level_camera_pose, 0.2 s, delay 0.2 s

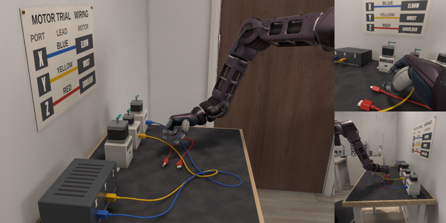R 13 425 915, -41 70 -59, -91 -34 23, 12, tips 12 22 104, 13 57 106, 6 36 62, -8 33 55, -18 33 50. Base. Camera 497, 0 34 94, 100 -1 0
R503606479459570441409466523012t500500500i500500500m500500500r500500500l500500500 B500500500

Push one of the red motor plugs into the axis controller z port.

R502608478460570441409465522012t500499500i499500499m499500500l500500501
